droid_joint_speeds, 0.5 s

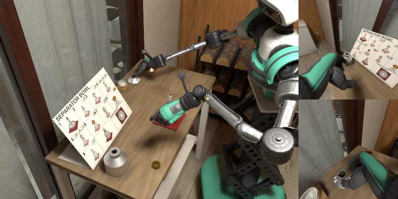R joints 50 36 -60 62 4 -64 145, 662 -391 869, 66 1 -75, 2 -100 0, 36, tips 15 12 124, 15 83 125, 6 44 74, -10 40 66, -21 39 59. L joints 45 65 -54 126 24 -68 120, 519 205 1036, 45 -45 -77, -71 -71 0, 34, tips 15 -13 124, 15 -80 125, 6 -44 74, -10 -40 66, -22 -39 60. Torso joints 336. Base. Camera 493 1097 1846, 5 -78 -63, -100 -6 -2

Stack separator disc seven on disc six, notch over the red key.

[0.10, -0.32, -0.02, -0.63, -0.09, 0.31, 0.01, 0.68, 0.000, 0.007, 0.000, 0.001, -0.006, 0.000, 0.000, 0.000, 0.003, 0.000, 0.000, 0.000, 0.000, 0.000, 0.000, 0.00, 0.00, 0.00, 0.00, 0.00, 0.00, 0.00, 0.65, 0.000, 0.000, 0.000, 0.000, 0.000, 0.000, 0.000, 0.000, 0.000, 0.000, 0.000, 0.000, 0.000, 0.000, 0.000, 0.000, 0.000, 0.000, 0.000]
